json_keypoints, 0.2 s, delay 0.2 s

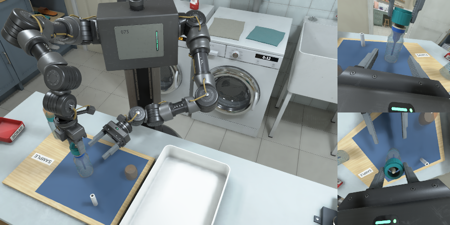R 601 -265 174, 0 0 -100, 74 67 0, 50. L 555 -208 88, 62 -77 -17, -78 -63 0, 82. Base. Camera 1244 -16 920, -71 9 -69, 14 99 -1
{"right": {"points": [601.2, -264.7, 294.1, 575.2, -288.2, 174.1, 627.0, -241.4, 174.0]}, "left": {"points": [481.0, -115.8, 109.2, 515.1, -239.9, 88.5, 594.6, -176.1, 88.1]}, "base": [0.0, 0.0, 0.000]}

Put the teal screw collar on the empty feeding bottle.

{"right": {"points": [601.2, -264.6, 292.7, 577.5, -285.8, 172.7, 624.8, -243.2, 172.7]}, "left": {"points": [487.7, -124.2, 108.8, 521.8, -248.3, 88.0, 601.3, -184.5, 87.7]}, "base": [0.2, 0.0, 0.000]}
